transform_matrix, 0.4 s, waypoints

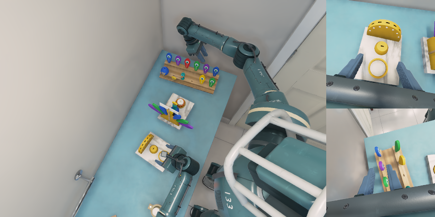R 384 -562 174, -53 -1 -85, -1 100 -1, 28. L 379 -45 75, 65 -12 -75, -19 -98 -1, 78. Base. Camera 253 124 1163, 19 -32 -93, -91 -42 -4
right matrix: -0.846 -0.006 -0.533 0.384 0.000 1.000 -0.012 -0.562 0.533 -0.010 -0.846 0.174; gripper: 0.028
left matrix: 0.741 -0.186 0.645 0.379 -0.145 -0.982 -0.117 -0.045 0.656 -0.007 -0.755 0.075; gripper: 0.078
base: 0.000 0.000 0.000

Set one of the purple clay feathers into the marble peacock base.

right matrix: -0.809 -0.074 -0.583 0.380 -0.067 0.997 -0.033 -0.567 0.584 0.012 -0.812 0.153
left matrix: 0.741 -0.187 0.645 0.379 -0.145 -0.982 -0.118 -0.045 0.656 -0.006 -0.755 0.075
